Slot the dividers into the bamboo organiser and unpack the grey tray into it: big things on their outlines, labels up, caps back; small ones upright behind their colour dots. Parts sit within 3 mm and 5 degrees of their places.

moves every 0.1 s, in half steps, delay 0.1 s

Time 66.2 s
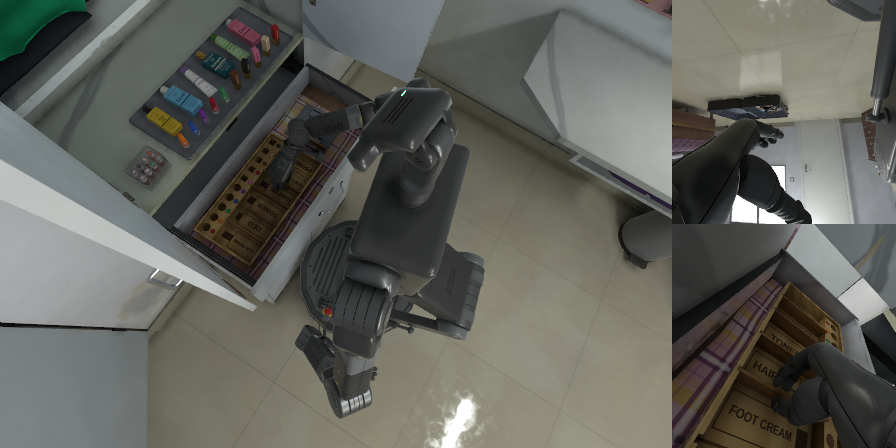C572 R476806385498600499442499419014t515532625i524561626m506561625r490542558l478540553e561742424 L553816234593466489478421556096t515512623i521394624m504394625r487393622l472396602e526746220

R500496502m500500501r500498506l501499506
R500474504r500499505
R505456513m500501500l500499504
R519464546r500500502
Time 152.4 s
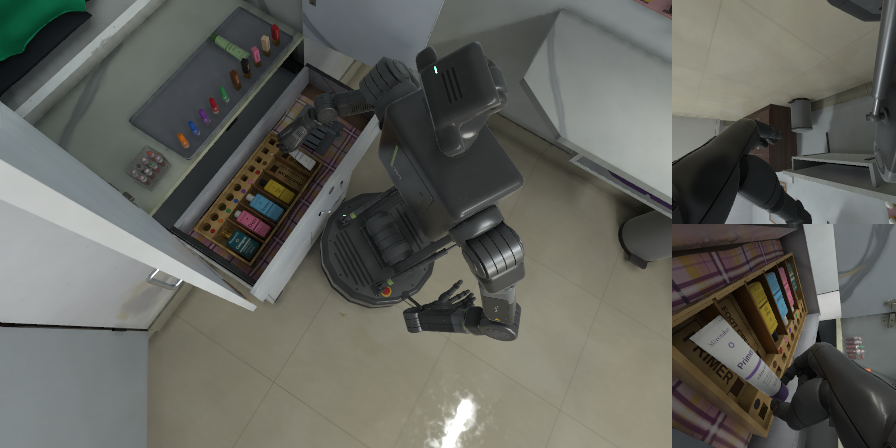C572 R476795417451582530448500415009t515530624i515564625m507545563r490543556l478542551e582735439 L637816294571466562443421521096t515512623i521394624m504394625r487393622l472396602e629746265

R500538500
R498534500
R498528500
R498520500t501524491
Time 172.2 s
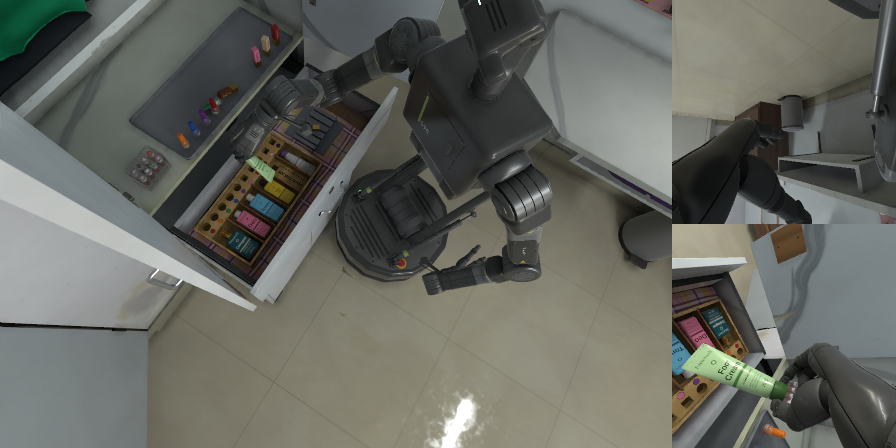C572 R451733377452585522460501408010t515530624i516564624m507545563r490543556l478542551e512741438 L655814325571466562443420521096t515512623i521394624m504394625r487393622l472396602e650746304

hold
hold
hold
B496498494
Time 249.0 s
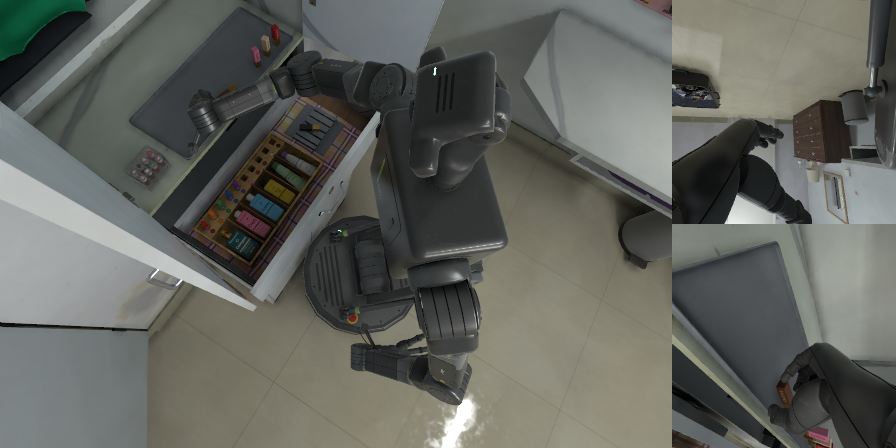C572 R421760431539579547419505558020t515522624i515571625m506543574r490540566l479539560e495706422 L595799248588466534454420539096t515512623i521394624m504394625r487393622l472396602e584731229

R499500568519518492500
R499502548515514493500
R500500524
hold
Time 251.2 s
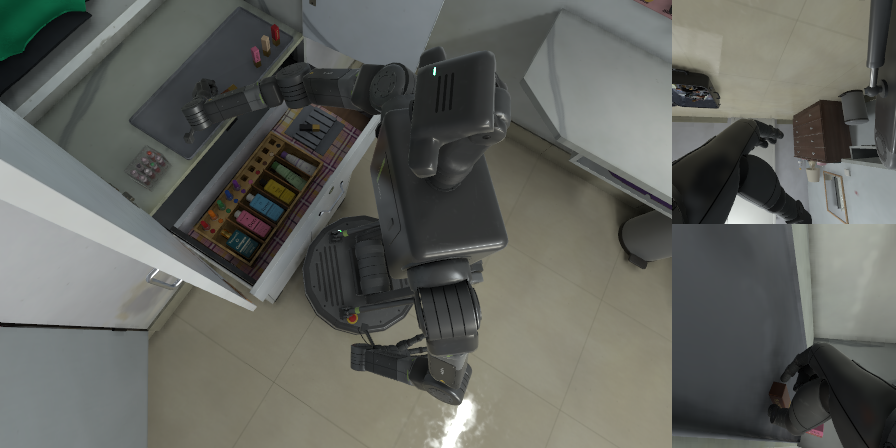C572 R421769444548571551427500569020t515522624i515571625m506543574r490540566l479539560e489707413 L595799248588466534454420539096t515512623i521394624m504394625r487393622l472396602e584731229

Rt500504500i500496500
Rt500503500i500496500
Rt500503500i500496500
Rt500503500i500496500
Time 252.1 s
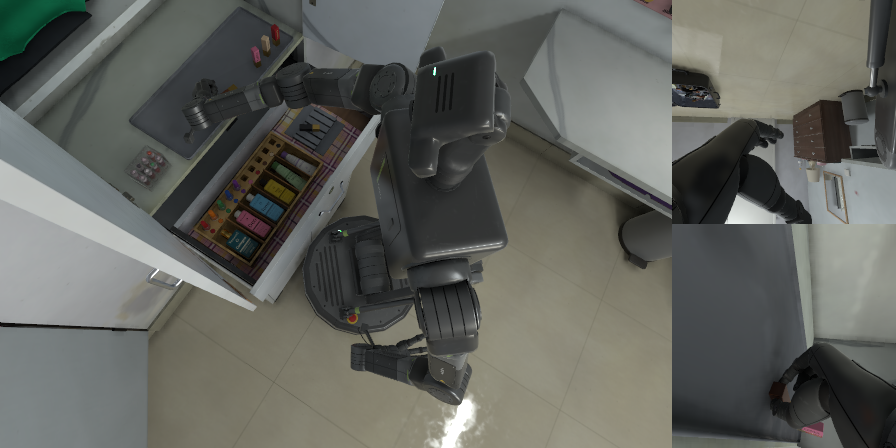C572 R421769444548571551427500569008t515530625i516562626m506543574r490540566l479539560e489707413 L595799248588466534454420539096t515512623i521394624m504394625r487393622l472396602e584731229

Rt502516495i503484494l501500497
Ri502485494m500500497r500500497
Rt501517494i502484494m500500497r500500497l501501497
Rm500500497r500500497
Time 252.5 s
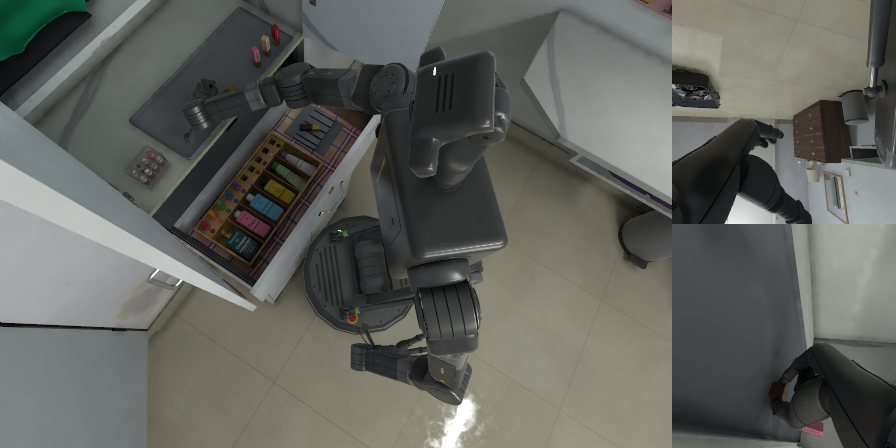C572 R421769444548571551427500569006t515531624i516561625m506543570r490540562l479540556e489707413 L595799248588466534454420539096t515512623i521394624m504394625r487393622l472396602e584731229

Rm500500497r500500497l500500498
Rt502517495m500500497r500500497l500500498
hold
Rm500500497r500501498l500501498
R500498498
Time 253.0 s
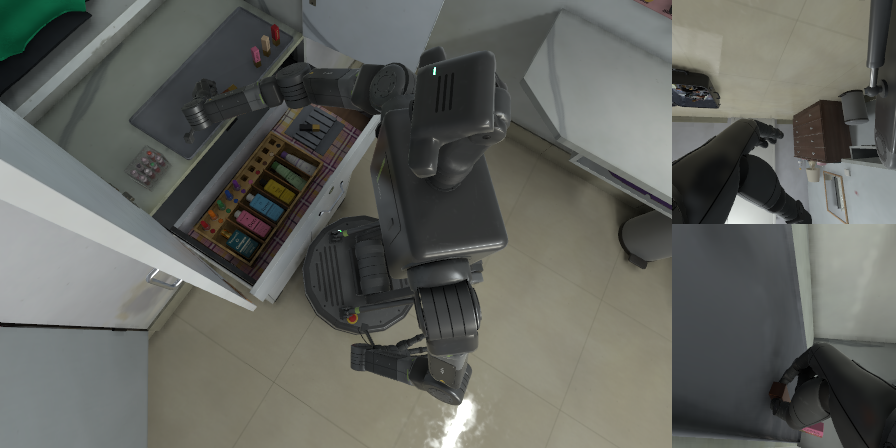C572 R421769444548571551427500569006t515531624i516561625m507543566r490540559l479540553e489707413 L595799248588466534454420539096t515512623i521394624m504394625r487393622l472396602e584731229

hold
R500498498m500501498r500501499l500501498
hold
hold
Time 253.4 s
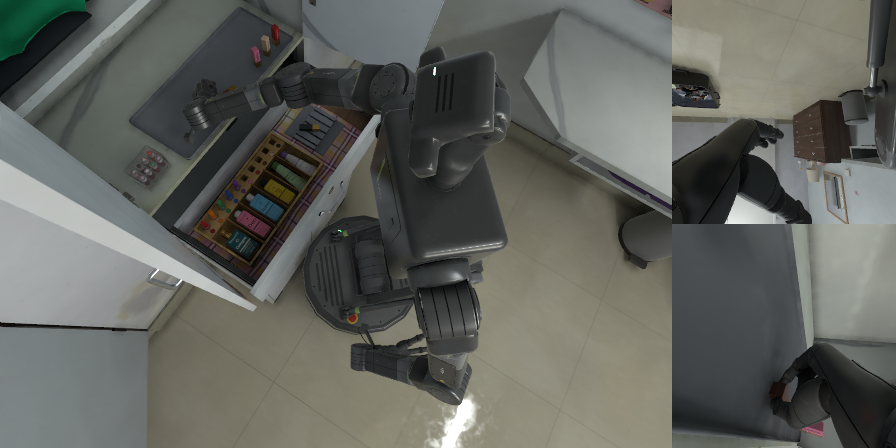C572 R421769444548571551427500569007t515531624i516561625m507544564r490541557l478542551e489707413 L595799248588466534454420539096t515512623i521394624m504394625r487393622l472396602e584731229

R498474500m500501499r499501499e500486516
R498448498
R500420498500500502500
R505414494496500504500
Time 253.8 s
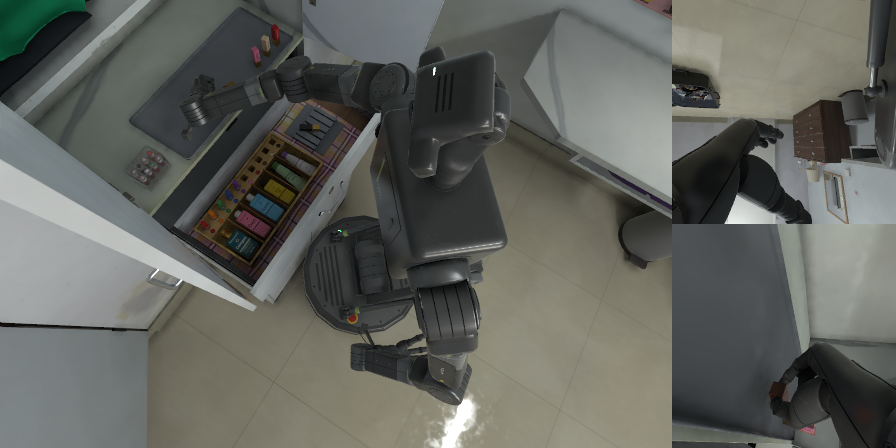C572 R421759444548571551427500568007t515531624i516561625m507545562r490542556l478542550e491704419 L595799248588466534454420539096t515512623i521394624m504394625r487393622l472396602e584731229

R513440487485500511500
R522476478476498518500
R527496475474496521500
R527500475472496523500
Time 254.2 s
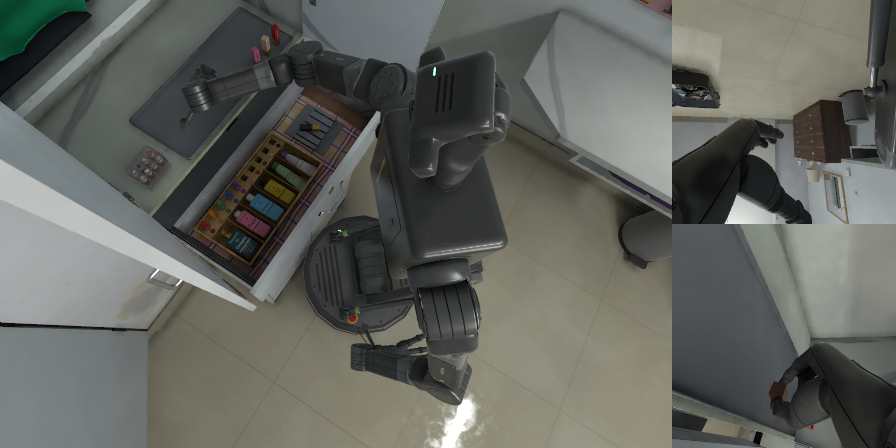C572 R424752440540581543426501567007t515531624i516561625m507545562r490542556l478542550e496702427 L595799248588466534454420539096t515512623i521394624m504394625r487393622l472396602e584731229

R527500475472496523500
R527498473472498523500
R527498473470498523500
R525500474470496523500e556474544
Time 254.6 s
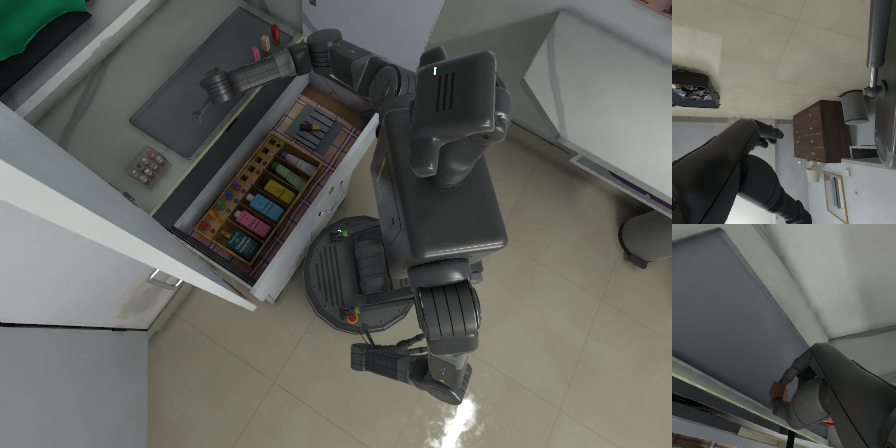C572 R430753434521595522424502565007t515531624i516561625m507545562r490542556l478542550e511700439 L595799248588466535454420539096t515512623i521394624m504394625r487393622l472396602e584731229

R525502474472496523500
R527504475472496523500
R527510475472496523500
R527518475472496523500
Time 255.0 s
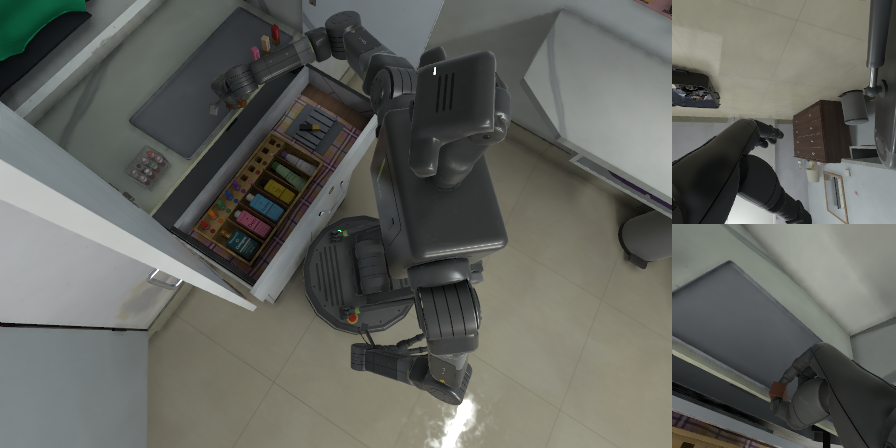C572 R435754429506600504422502562007t515531624i516561625m507545562r490542556l478542550e520695445 L596799248588466535454420539096t515512623i521394624m504394625r487393622l472396602e584731229

R525526472472496523500
R525534472472496523500
R525540474472496523500
R525544474470496523500
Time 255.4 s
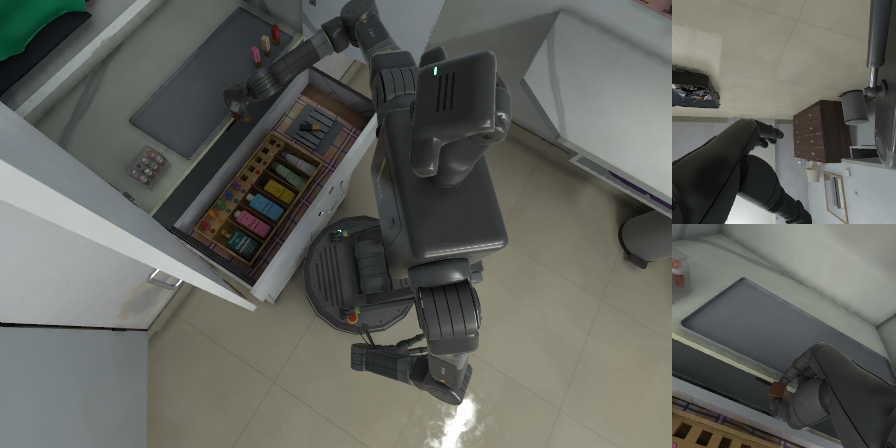C572 R441761422487597480419501559007t515531624i516561625m507545562r490542556l478542550e533688452 L596799248588466535454420539096t515512623i521394624m504394625r487393622l472396602e584731229

R525546472470496523500
R527550473472496523500
R527556473472496523500
R527562475472496523500
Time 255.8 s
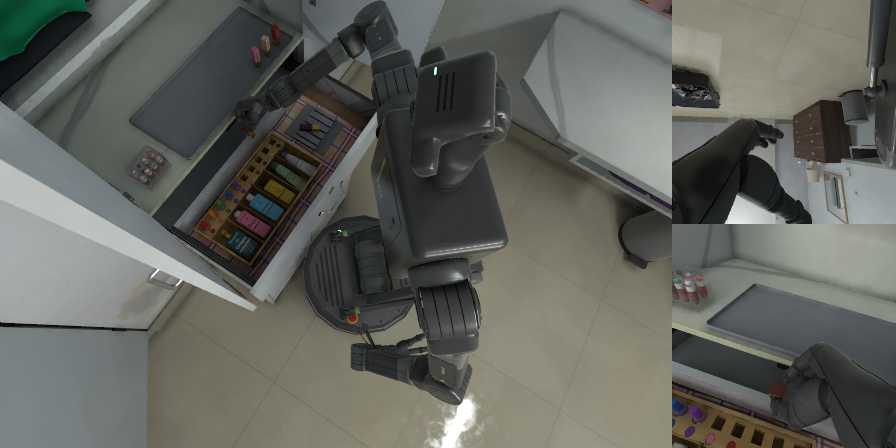C572 R446772415473587459417500556007t515531624i516561625m507545562r490542556l478542550e544695449 L596799248588466535454420539096t515512623i521394624m504394625r487393622l472396602e584731229

R523566474474496523500
R523570476476496522500
R518558480480498516500
R510540485487498511500
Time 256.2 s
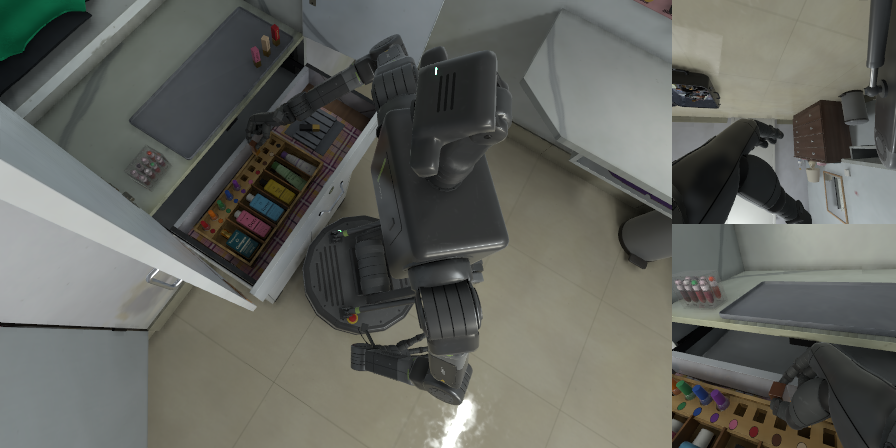C572 R451785410462574444416498554007t515531624i516561625m507545562r490542556l478542550e555711439 L596799248588466535454420539096t515512623i521394624m504394625r487393622l472396602e584731229

R503520492
R500510498498500502500
hold
hold
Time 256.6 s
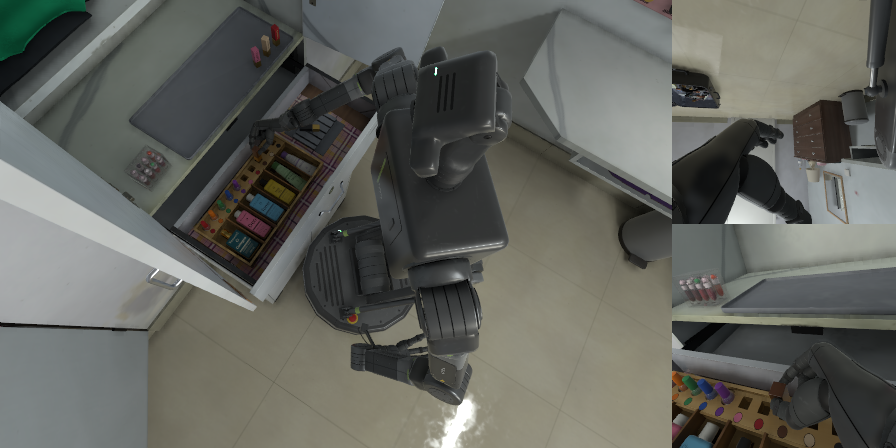C572 R451788409460571441416498554007t515531624i516561625m507545562r490542556l478542550e555714436 L595799248588466534454420539096t515512623i521394624m504394625r487393622l472396602e584731229

hold
R498500500500498500500
R498504502498496500500
R498508502498496500500
R498512502498496500500
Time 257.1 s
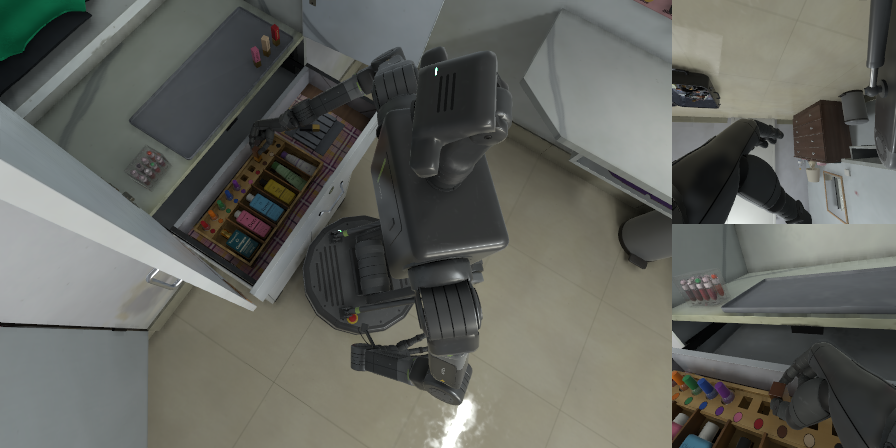C572 R451789410461570440415498553007t515531624i516561625m507545562r490542556l478542550e554714437 L596799248588466534454420539096t515512623i521394624m504394625r487393622l472396602e584731229

R500516500
R500520498
R498524498
R498526498
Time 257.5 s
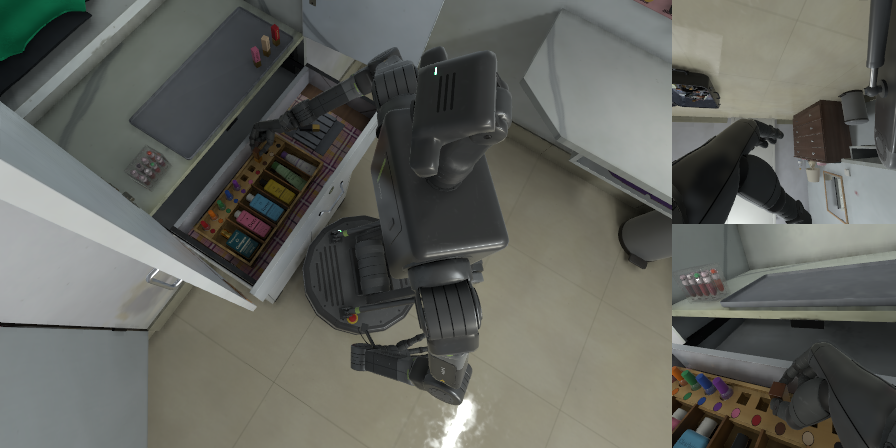C572 R451792410462570439414499551007t515531624i516561625m507545562r490542556l478542550e553715436 L595799248588466535454420539096t515512623i521394624m504394625r487393622l472396602e584731229

R498516500
R498504500
hold
hold
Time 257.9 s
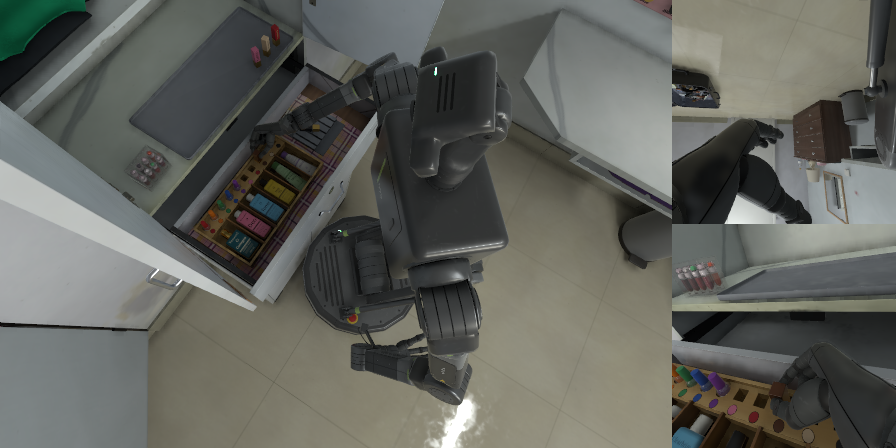C572 R451796410462570439414499551007t515531624i516561625m507545562r490542556l478542550e552717434 L596799248588466535454420539096t515512623i521394624m504394625r487393622l472396602e584731229

Rt501509498i501492498
Rt499500500i500499500
Rt500499500i500501500
Rt500499500i500501500
Rt501498500i500502500
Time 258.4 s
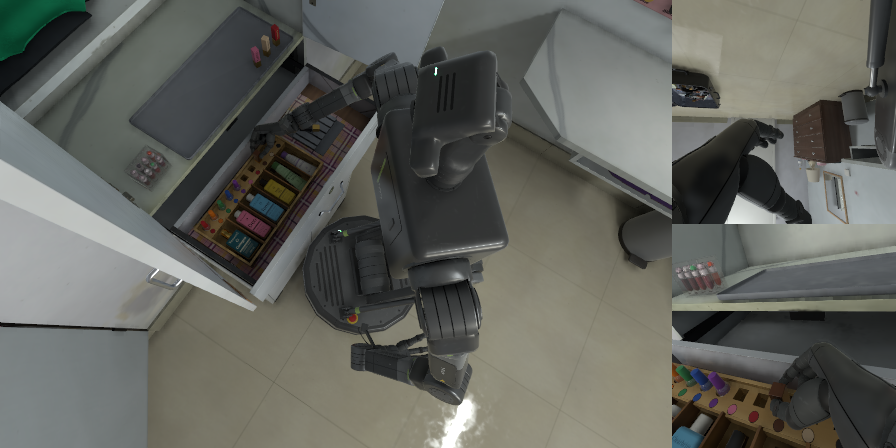C572 R451796410462570439414499551010t515529624i515562625m507545562r490542556l478542550e552717434 L596799248588466535454420539096t515512623i521394624m504394625r487393622l472396602e584731229

Rt501498500i500502500
Rt500496500i500504500
Rt500497500m500499504r500500503l500499503
Ri500503500m500499506r500499504
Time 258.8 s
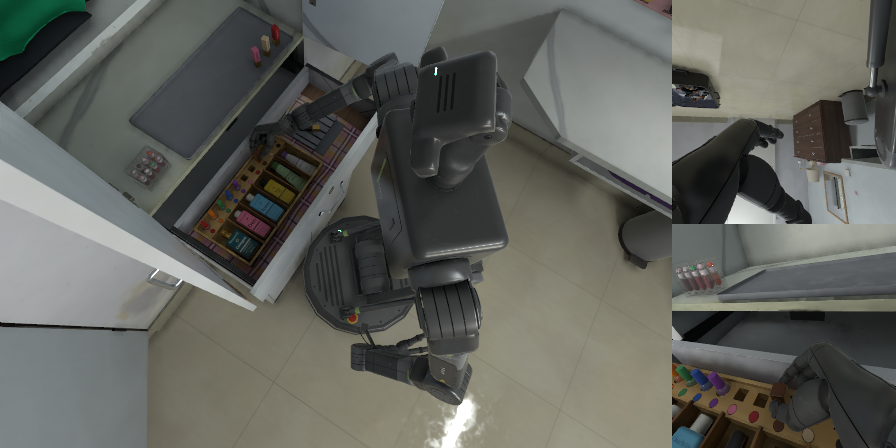C572 R451796410462570439414499551014t516527624i515565625m507545562r490542556l478542550e552717434 L596799248588466534454420539096t515512623i521394624m504394625r487393622l472396602e584731229

Rm500500506r501497505l501498506
R500486500t500497500i500504500m500500504r500499505l500499503
R500462500500500498500m500501504r500500504l501498503
R507454507503506492500m500500502r500501503l501499503
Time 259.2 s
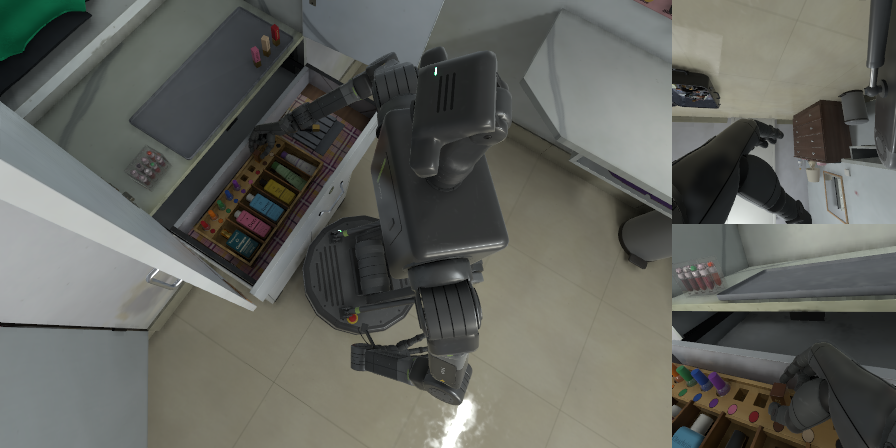C572 R451795410462570439414499551017t515524624i515569625m507544569r490540562l478540556e552717435 L595799248588466535454420539096t515512623i521394624m504394625r487393622l472396602e584731229

R518466516510514481500m500500502r500500502
R526482521515518473500m499500502r500500502
R528492523515520471500l500500501e504464524
R528500525515520471500m500500502e496470522
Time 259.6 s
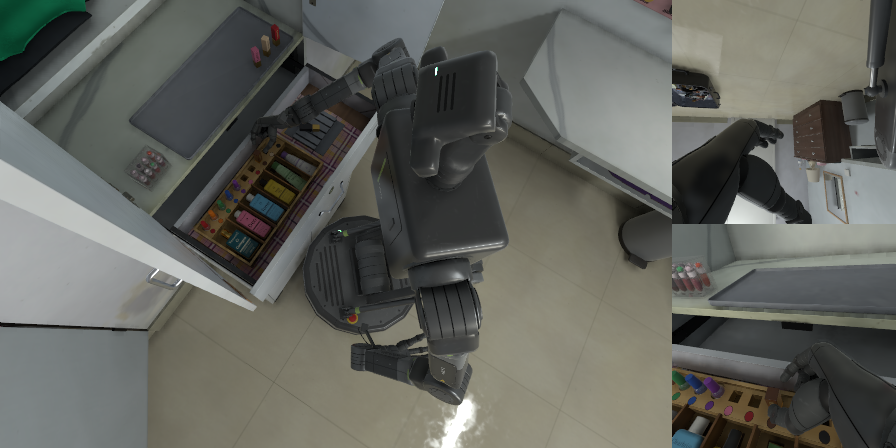C572 R456788414467579448420506560021t515522624i515572625m506544572r490540566l479539559e555707442 L596799248588466535454420539096t515512623i521394624m504394625r487393622l472396602e584731229

R528504525517520472500e492476517
R528510523515520471500m500499501
R528508525515520471500m500499501
R527508527517520472500
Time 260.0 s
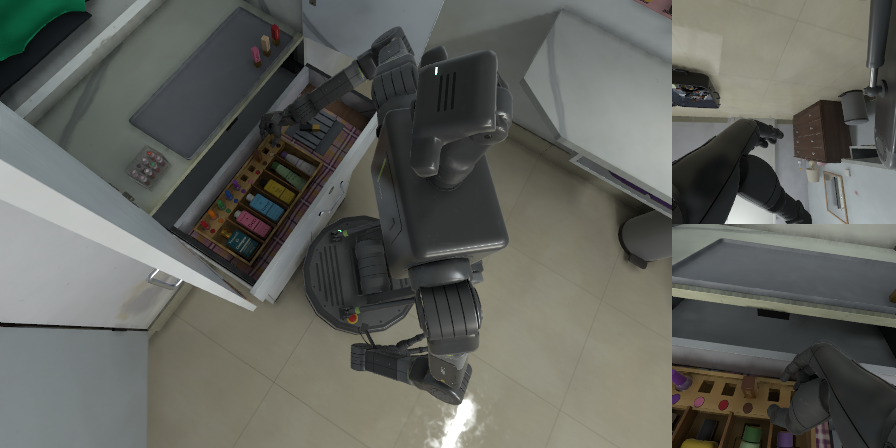C572 R462789419476589461431513571021t515522624i515572625m506544574r490540566l479539559e554704444 L595799248588466535454420539096t515512623i521394624m504394625r487393622l472396602e584731230

R528508525517520470500
R526510525515520469500
R526508525515520471500
R528510525517520472500
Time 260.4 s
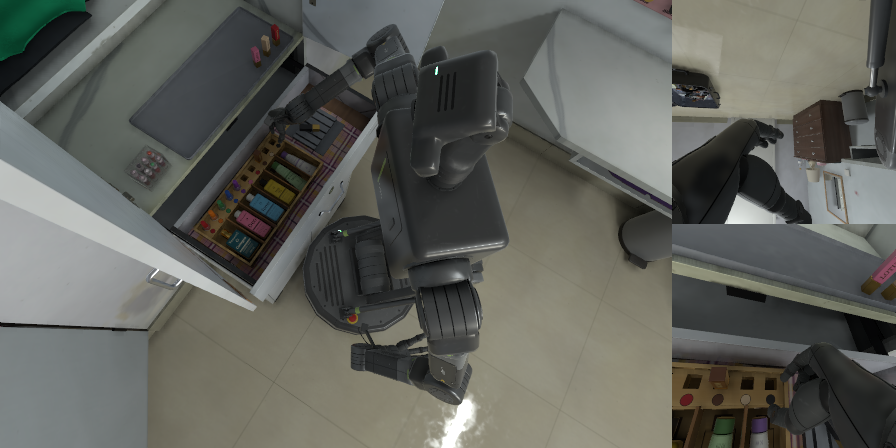C572 R469792426493597475448517583020t515522624i515572625m506543574r490540566l479539559e549704444 L596799248588466535454420539096t515512623i521394624m504394625r487393622l472396602e584731230

R526510525517520472500
R526510525515520469500
R526510525515520469500
R527510527517520472500
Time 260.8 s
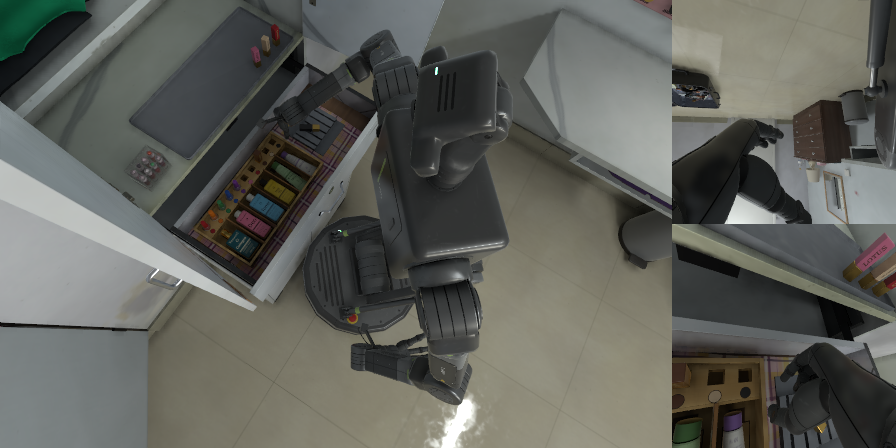C572 R476794432511598487465516592020t515522624i515572625m506543574r490540566l479539559e544708442 L596799248588466535454420539096t515512623i521394624m504394625r487393622l472396602e584731230

R525510527517520472500
R525510527517520472500
R525510527517520472500
R527512527515520471500
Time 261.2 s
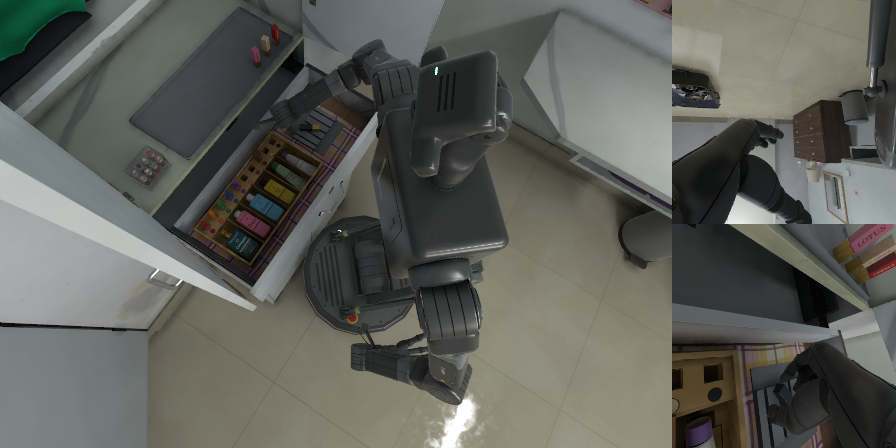C572 R482797439530595496482510598020t515522624i515572625m506543574r490540566l479539559e539713437 L595799248588466535454420539096t515512623i521394624m504394625r487393622l472396602e584731230

R525512527515520471500
R522510522515518475500
R517506516512512481500
R511504509507508489500
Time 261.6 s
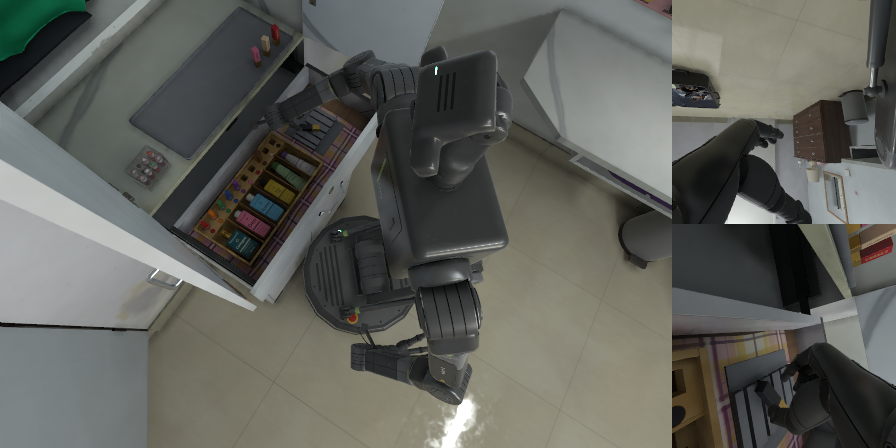C572 R488799444547588500497502600020t515522624i515572625m506543574r490540566l479539559e534718433 L595799248588466535454420539096t515512623i521394624m504394625r487393622l472396602e584731230

hold
hold
hold
R498512498
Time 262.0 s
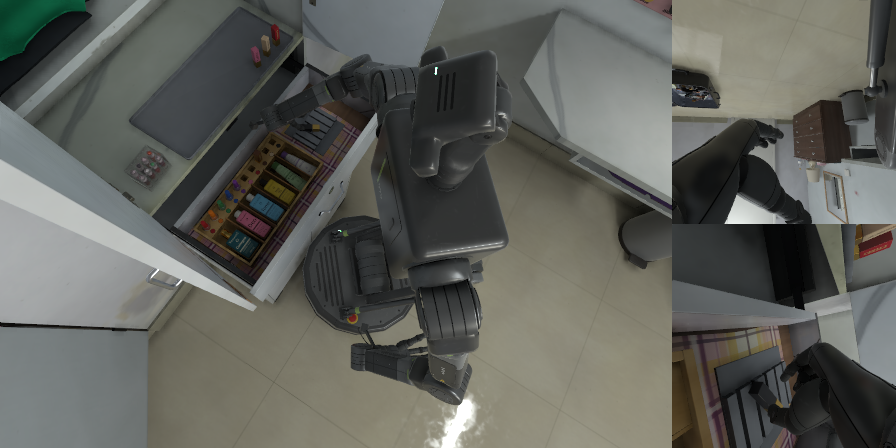C572 R489799445550587501499500600020t515522624i515572625m506543574r490540566l479539559e533718432 L596799248588466535454420539096t515512623i521394624m504394625r487393622l472396602e584731229

R496524498500502500500
R498528498
R498526500
R500524500e491506493
